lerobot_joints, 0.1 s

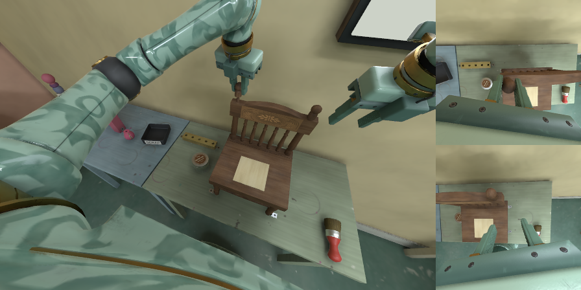R joints 102 42 -72 117 128 -122 -77, 468 -159 429, 33 7 -94, 20 -98 0, 52. L joints 90 26 -62 94 119 -131 -87, 551 114 402, 29 -7 -95, -25 -97 -1, 24. Torso joints 340. Base. Head 21 52. Camera 136 27 649, 58 22 -79, 36 -93 0
{"right_j1.pos": 102.1, "right_j2.pos": 42.5, "right_j3.pos": -71.5, "right_j4.pos": 116.6, "right_j5.pos": 128.2, "right_j6.pos": -122.5, "right_j7.pos": -76.7, "right_grip.pos": 48, "left_j1.pos": 90.4, "left_j2.pos": 25.8, "left_j3.pos": -62.2, "left_j4.pos": 93.7, "left_j5.pos": 118.7, "left_j6.pos": -130.8, "left_j7.pos": -86.6, "left_grip.pos": 22, "t1.pos": 339.5, "forward.pos": 0.0, "left.pos": 0.0, "turn_left.pos": 0.0, "pan.pos": 21.0, "tilt.pos": 51.8}

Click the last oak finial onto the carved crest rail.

{"right_j1.pos": 102.1, "right_j2.pos": 42.5, "right_j3.pos": -71.5, "right_j4.pos": 116.6, "right_j5.pos": 128.2, "right_j6.pos": -122.5, "right_j7.pos": -76.7, "right_grip.pos": 48, "left_j1.pos": 89.6, "left_j2.pos": 25.7, "left_j3.pos": -62.2, "left_j4.pos": 94.1, "left_j5.pos": 117.8, "left_j6.pos": -130.3, "left_j7.pos": -86.7, "left_grip.pos": 14, "t1.pos": 339.5, "forward.pos": 0.0, "left.pos": 0.1, "turn_left.pos": 0.0, "pan.pos": 21.0, "tilt.pos": 51.8}
